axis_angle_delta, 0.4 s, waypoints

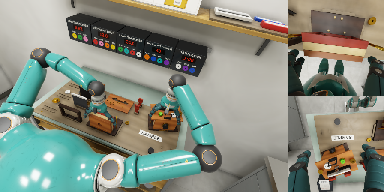R 427 -346 226, 0 0 -100, 0 100 0, 126, tips 0 -75 146, 12 74 147, -12 74 147. L 342 -7 120, 0 0 -100, 8 -100 0, 126, tips 0 88 138, 12 -93 134, -12 -87 139. Base. Camera -101 -327 823, 72 15 -68, 32 -94 13

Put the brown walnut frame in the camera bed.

left position: 0.0 1.2 3.0; rotation: 0.10 0.09 -0.99 0.5; thumb: 0.0 0.0 0.0; index: 0.0 0.6 0.5; middle: 0.0 0.0 0.0
